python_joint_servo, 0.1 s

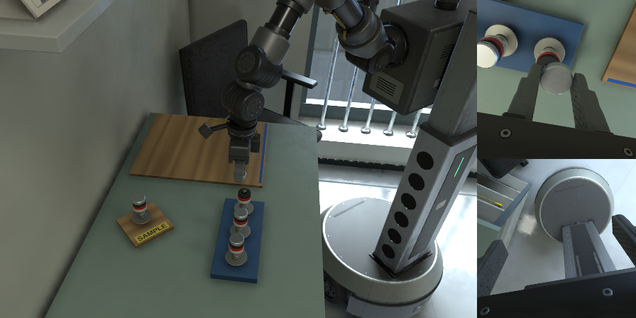R joints 140 -5 -93 112 -60 42 -142, 311 55 1075, 0 0 -100, 0 -100 0, 110. L joints 4 139 -102 107 4 32 -45, 6 720 932, 0 0 -100, 79 -61 0, 32. Torso joints 637. Base. Camera -642 1152 1616, 64 -42 -64, -53 -85 2
right.servo_j([2.439, -0.085, -1.617, 1.958, -1.042, 0.732, -2.484])
right.gripper.move(0.110)
left.servo_j([0.078, 2.422, -1.773, 1.862, 0.068, 0.553, -0.777])
left.gripper.move(0.032)
torso.move(0.637)
base.move(0.000, 0.000, 0.000)

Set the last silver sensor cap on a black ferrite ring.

left.servo_j([0.090, 2.435, -1.817, 1.870, 0.080, 0.561, -0.827])
left.gripper.move(0.026)
